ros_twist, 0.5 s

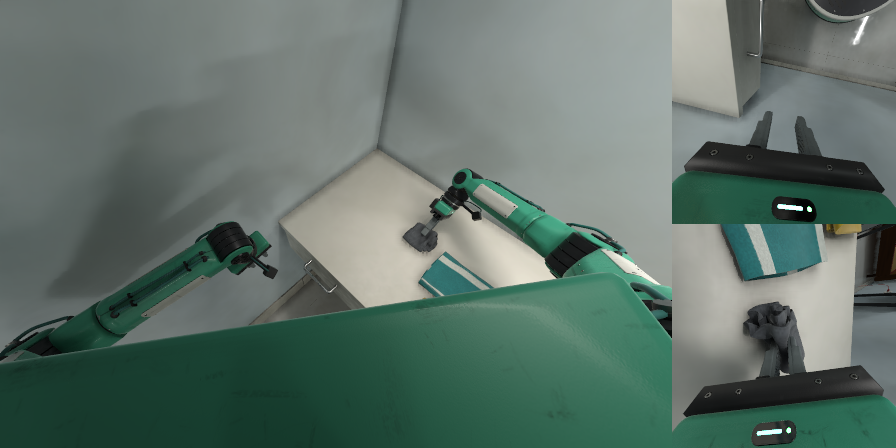R 513 -390 849, -34 53 -78, -41 66 63, 12. L 448 172 941, 26 -1 -97, -56 81 -16, 34. Base. Camera 123 -11 1610, 52 -8 -85, -14 -99 0

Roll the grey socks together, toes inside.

right_twist: {linear: {x: 0.021, y: -0.035, z: -0.009}, angular: {x: 0.03, y: 0.03, z: 0.00}}
right_gripper: {position: 0.046}
left_twist: {linear: {x: 0.000, y: 0.000, z: 0.000}, angular: {x: 0.00, y: 0.00, z: 0.00}}
left_gripper: {position: 0.034}
cmd_vel: {linear: {x: 0.000, y: 0.000}, angular: {z: 0.000}}
